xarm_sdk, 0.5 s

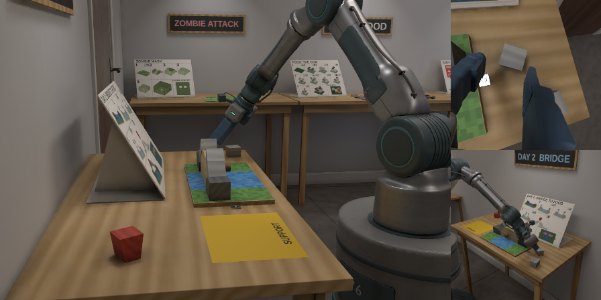R 94 -706 70, 36 -44 -82, -77 -64 0, 59. Camera 851 572 385, -51 -83 -23, -85 52 1
arm.set_servo_cartesian([94.4, -705.6, 69.9, 179.9, -34.7, -50.0])
arm.set_gripper_position(557)

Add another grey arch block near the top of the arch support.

arm.set_servo_cartesian([105.7, -718.1, 46.1, 179.8, -35.0, -50.0])
